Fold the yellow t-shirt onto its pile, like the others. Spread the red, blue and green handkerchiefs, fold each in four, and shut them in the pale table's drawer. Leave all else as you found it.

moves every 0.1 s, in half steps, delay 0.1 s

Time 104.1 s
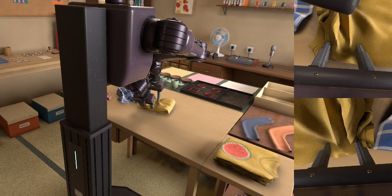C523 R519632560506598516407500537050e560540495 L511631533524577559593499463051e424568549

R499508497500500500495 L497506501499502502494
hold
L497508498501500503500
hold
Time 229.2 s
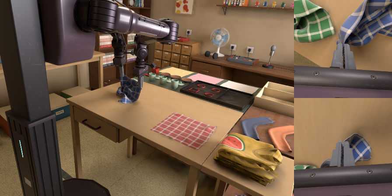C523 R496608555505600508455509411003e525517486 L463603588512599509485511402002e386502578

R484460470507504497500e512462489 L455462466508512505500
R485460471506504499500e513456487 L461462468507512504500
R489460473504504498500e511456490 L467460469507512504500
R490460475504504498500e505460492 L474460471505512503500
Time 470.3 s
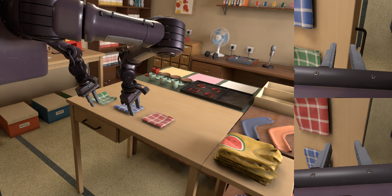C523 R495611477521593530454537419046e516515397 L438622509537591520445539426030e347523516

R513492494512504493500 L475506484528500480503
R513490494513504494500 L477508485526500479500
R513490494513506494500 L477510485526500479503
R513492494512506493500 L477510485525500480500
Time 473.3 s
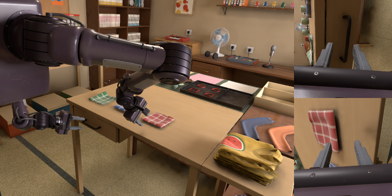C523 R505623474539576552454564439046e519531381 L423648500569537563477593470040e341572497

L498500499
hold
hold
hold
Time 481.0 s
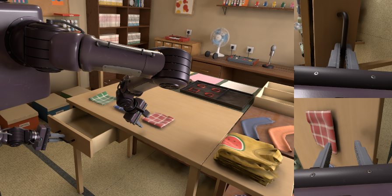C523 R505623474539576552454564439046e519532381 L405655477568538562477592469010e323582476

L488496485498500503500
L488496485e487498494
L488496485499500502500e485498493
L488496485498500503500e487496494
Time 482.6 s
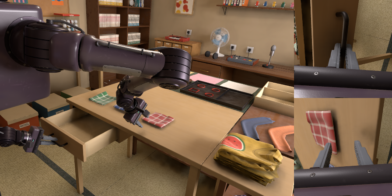C523 R505623474539576552454564439046e519532381 L398655468565547559471588462010e315580472

L490496486e490496493
L488496485499500502500e492496495
L489496483498500503500e491496496
L488496485498500503500e489496495
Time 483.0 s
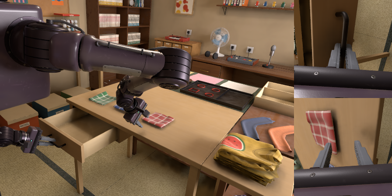C523 R505623474539576552454564439046e519532382 L397655466565549558470587460010e313579470

L489496483498500503500e489496495
L490496486e491494496
L490496486499500502500e492494495
L489496483498500503500e489494495
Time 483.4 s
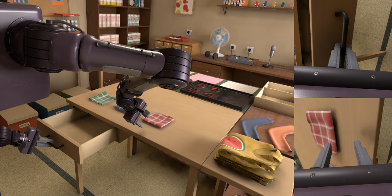C523 R505623474539576552454564439046e519532381 L396655464564551558469586459010e312579469

L489496483e489494495
L489496483499502502500e491496496
L489496483498502503500e491494496
L489496483496500502500e491494496
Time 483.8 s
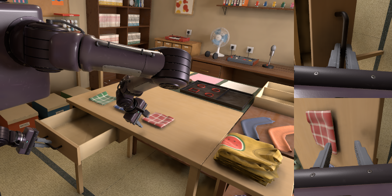C523 R505623474539576552454564439046e519532381 L394655462563553556468584457010e310578468

L491496485e492494495
L489496483498500503500e490494493
L489496483e489494495
L489496483498502503500e491496496
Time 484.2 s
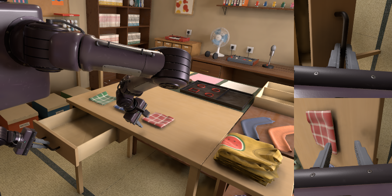C523 R505623474539576552454564439046e519532382 L392655460562555555467583455010e308577466

L489496483e491494496
L491496485498500503500e492494495
L491496485498500503500e492494495
L489496483e492496495
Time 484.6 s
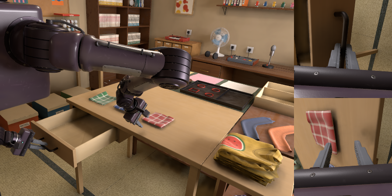C523 R505623474539576552454564439046e519532382 L391656458561557554465581453010e307576465

L489496483498500503500e490494493
L489496483e491494496
L489496483496502502500e491494496
L489496483e489494495
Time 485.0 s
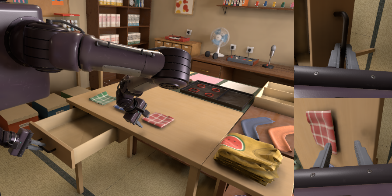C523 R505623474539576552454564439046e519532382 L389656456561559553464580452010e305575464

L491496485499500502500e492494495
L492496487499500502500e493494496
hold
L495496492
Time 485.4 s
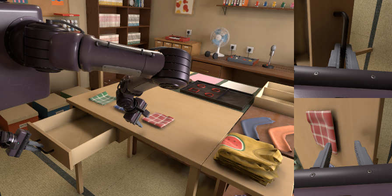C523 R505623474539576552454564439046e519532382 L388656454560560552463579451010e304575463

hold
hold
L498500499500500500500
hold
hold
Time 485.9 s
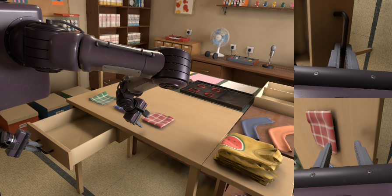C523 R505623474539576552454565439046e519532382 L388656454560560552464579451010e304575463

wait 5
L500500500500500500520
hold
hold
hold
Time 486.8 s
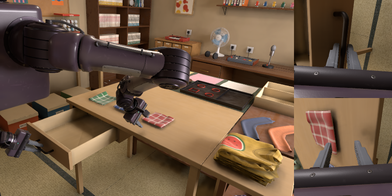C523 R505623474539576552454564439046e519532382 L388656454560560552464579451029e304575463

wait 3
L498498499
L498498496
L492490487499502502500e488492492
L485482479498502503500e480484487
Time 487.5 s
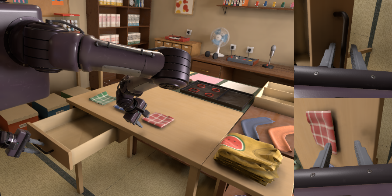C523 R505623474539576552454564439046e519532382 L387655453560561552463579451030e303574462

L484480477498500503500e482484488
L486482481497500501500e483486486
L487482480497500501500e481484485
L486484481499500502500e486488489
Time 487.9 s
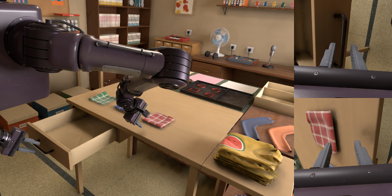C523 R505623474539576552454564439046e519532382 L384651449559563550461577449030e299570459

L490490489499500502500
hold
hold
hold
hold
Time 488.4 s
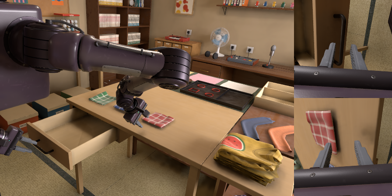C523 R505623474539576552454564439046e519532382 L383650447559564550461576448030e298570458

L496470507496508495500
L492440516492514490500
L490432520489516488500
L491434521490516486500
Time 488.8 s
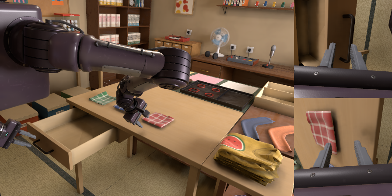C523 R505623474539576552454564439046e519532382 L382639450566563541461575448030e294559469

L498446529492514490500
L503462540492512495500
L510476554492510497500
L515486562494508498500
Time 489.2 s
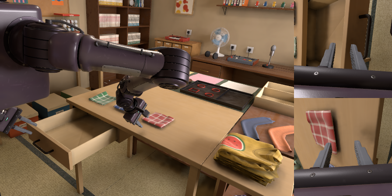C523 R505623474539576552454565439046e519532382 L382630460572562530459574446030e292542481

L515490565493506500500
L515492565494506501500
L515490565494508501500
L515488565493508500500
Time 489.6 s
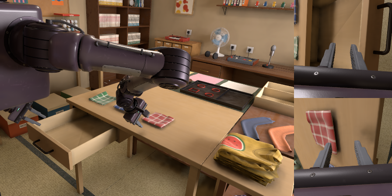C523 R505623474539576552454564439046e519532382 L386629474574563524456571445030e294529487

L515490565492506502500
L515490565495506504500
R500498500496500502500 L522488562498510511500
R502498501495500504500 L526486560502514516500
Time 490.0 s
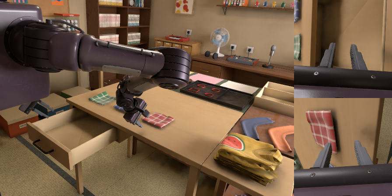C523 R505623474538577551454563438046e519532382 L390626489572567516450567445030e295520489

R505498503495500504500 L526486560502516518500
R505498503494500506500 L525486557501516520500
R505496503494500506500 L527484558503514521500
R505496503492500505500 L526486560504514519500
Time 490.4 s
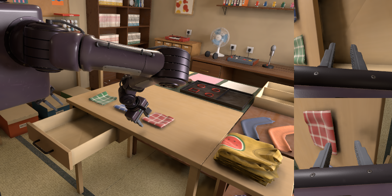C523 R506623475535581547451559436046e519531383 L396623503563577510435560453030e295520490

R505498503492500505500 L524486559502516518500
R504498505491500506500 L524486559501516520500
R506498506491500506500 L524486559503514521500
R506498506491500506500 L525486557504514519500
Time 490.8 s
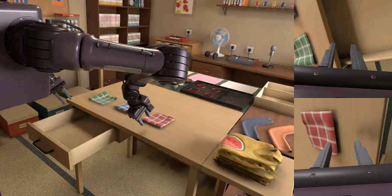C523 R507623477532585542449552432046e519531387 L402620517553585505422550462030e299532493

R507500507491500506500 L524486554504516519500
R506500506491500506500 L524488551502516518500
R507500504490500508500 L522492540505518515500
R507498507490500508497 L519496529507522512503
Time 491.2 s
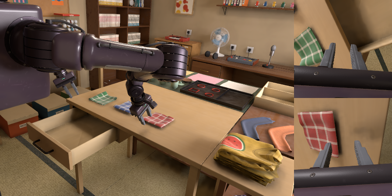C523 R509623479527590535446544428046e518530391 L408618528542591502413541474030e310545499

R507498507491500506500 L519500526506524509500e549520527
R507498507491500506500 L519500526506522509507
R507498507490500508496 L519498526506522509500
R506498509490500508500 L520498528506522509503
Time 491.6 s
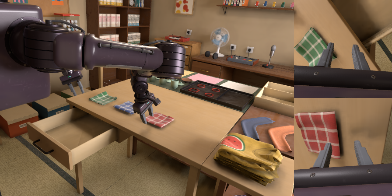C523 R511623481522593528444536425041e517530395 L412618535536593499407536492037e320549505

R506500509490500508500 L520498528506522509500e553502525
R507500507490500508500 L519498526506522509503e550490526
R507500507491500506500 L519498526506522509500e550484526
R507500507491500506500 L519498526508522510503e551482524
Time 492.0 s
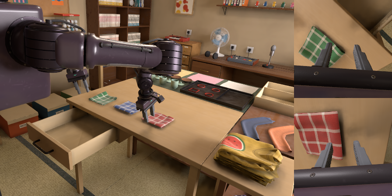C523 R512623483516596521442527423042e516529400 L416618541529596497405529510043e331547510

R507500507491500506500 L518498528509522508500e552482522
R507502507491500506500 L519498529507522507500e553478520
R506504506493500507500 L519498529506522509500e556474520
R506506506493500507500 L519496529506522509500e556472517
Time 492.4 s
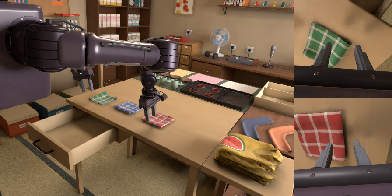C523 R514624485511598515441518421042e514529406 L421618548522597498406522528046e341542515

R506508506492500505500 L519496526506522509500e558474514
R506508506492500505500 L520496528506522509500e558472509
R506508506494500506500 L519498529507522507500
R506506506494500506500 L519498529507522507500
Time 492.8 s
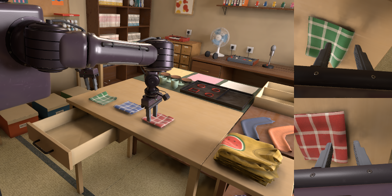C523 R515626487507599509440511420042e511530411 L425618555516599499412515545046e353537517

R505506503495500504500 L518498528506522509500
R503504502496500502500 L517496525506520509500
R502502501 L512496515506512506500
R498498499499500502500
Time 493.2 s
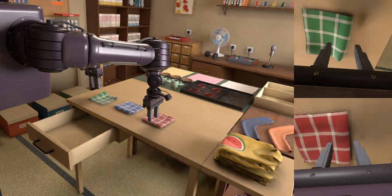C523 R517628489504600506440507420042e509531415 L429618561510600501418507557046e364534517

hold
hold
hold
R501500498
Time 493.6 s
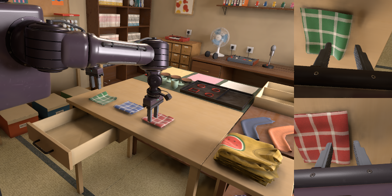C523 R516627489504600506440507420042e508531415 L429618561510600502418507557046e364534517

hold
L499498494
L499498494
hold
